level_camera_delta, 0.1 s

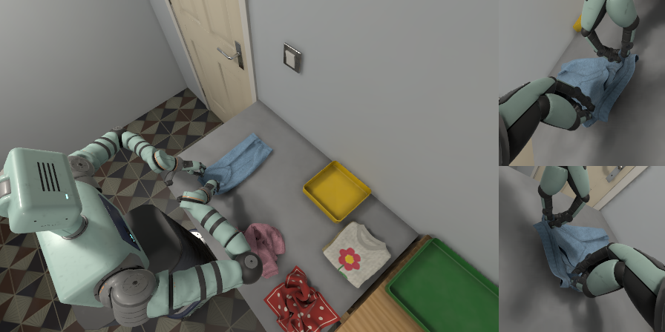R -252 929 382, 3 100 5, 37 -6 93, 0, tips 16 37 102, 20 48 105, 4 48 104. L -325 929 471, 8 100 2, -95 8 -31, 0, tips 13 -38 102, 24 -44 104, 4 -47 105. Base. Camera 983, -10 88 47, 99 11 0

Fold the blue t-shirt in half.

R504471504500500500500t501520489i497484493m500492496 L504471503500500500500t503481489i493512494m500509496 B500500500
